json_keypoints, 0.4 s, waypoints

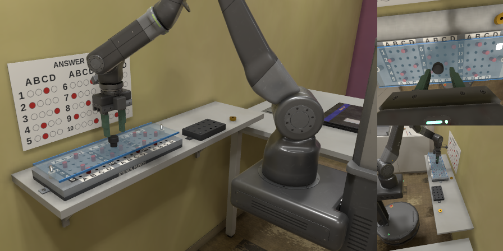R 535 224 106, 0 0 -100, 0 -100 0, 47. Base. Camera -270 814 498, 61 -71 -36, -76 -65 1
{"arm": {"points": [534.5, 224.1, 226.3, 534.8, 257.7, 106.3, 534.7, 190.9, 106.2]}, "base": [0.0, 0.0, 0.000]}

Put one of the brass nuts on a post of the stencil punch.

{"arm": {"points": [525.2, 143.1, 258.8, 525.6, 176.3, 138.8, 525.6, 109.5, 138.9]}, "base": [0.0, 0.7, 0.000]}
